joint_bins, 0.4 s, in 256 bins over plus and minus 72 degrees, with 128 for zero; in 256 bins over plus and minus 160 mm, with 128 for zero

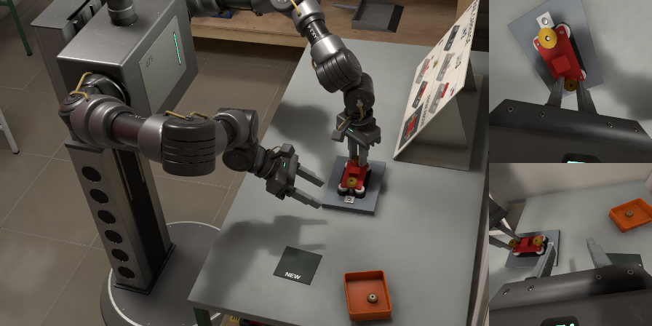R joints 110 27 -124 130 -56 -54 -6, 572 -170 120, 79 14 -59, 18 -98 1, 60. L joints 107 -10 -131 59 -58 35 -140, 622 24 65, 0 0 -100, -83 56 0, 25. Torso joints 687. Base. Camera 909 -1240 1268, -32 66 -68, 93 34 -10

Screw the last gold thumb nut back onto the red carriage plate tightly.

128 128 128 128 128 128 128 140 130 127 123 129 134 132 110 49 128 128 128 128
